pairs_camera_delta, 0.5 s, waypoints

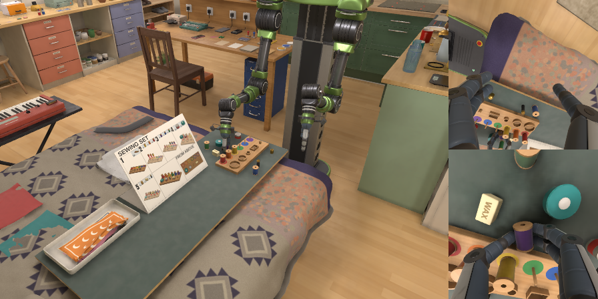R 8 -11 1821, 1 81 59, 16 -58 80, 24, tips 0 -19 145, 12 21 146, -12 21 147. L 381 -39 1586, 0 83 56, -25 54 -80, 100, tips 0 59 146, 12 -58 146, -12 -58 146. Base. Camera 1042, -1 -83 -56

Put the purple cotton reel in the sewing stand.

R: position x=-7 y=-133 z=-40 rotation rx=+0.7 ry=-27.1 rz=+13.7 grip=-15 thumb thumb_x=+0 thumb_y=+12 thumb_z=-4 index index_x=+0 index_y=-13 index_z=-4 middle middle_x=+0 middle_y=-14 middle_z=-4 | L: position x=+0 y=+0 z=+0 grip=+1 thumb thumb_x=+0 thumb_y=+0 thumb_z=+0 index index_x=+0 index_y=+0 index_z=+1 middle middle_x=+0 middle_y=+0 middle_z=+1 | base forward=+0 left=+0 turn_left=+0.0
